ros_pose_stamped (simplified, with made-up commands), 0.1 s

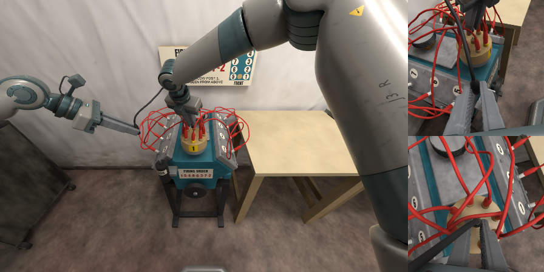R 657 56 204, 36 -15 -92, -41 -91 -1, 14. L 546 260 256, 36 -61 -71, -86 -50 -1, 14. Base. Head 0 40. Camera 140 3 572, 76 0 -65, 0 -100 0
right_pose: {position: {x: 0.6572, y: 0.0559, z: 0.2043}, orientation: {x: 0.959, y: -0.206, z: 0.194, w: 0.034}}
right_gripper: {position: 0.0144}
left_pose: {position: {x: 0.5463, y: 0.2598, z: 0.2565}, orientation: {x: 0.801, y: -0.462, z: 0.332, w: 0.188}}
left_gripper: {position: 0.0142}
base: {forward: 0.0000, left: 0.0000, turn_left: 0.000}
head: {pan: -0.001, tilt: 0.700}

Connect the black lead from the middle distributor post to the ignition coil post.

right_pose: {position: {x: 0.6574, y: 0.0560, z: 0.2040}, orientation: {x: 0.959, y: -0.206, z: 0.193, w: 0.033}}
right_gripper: {position: 0.0000}
left_pose: {position: {x: 0.5463, y: 0.2599, z: 0.2565}, orientation: {x: 0.800, y: -0.462, z: 0.333, w: 0.188}}
left_gripper: {position: 0.0000}
head: {pan: 0.000, tilt: 0.699}
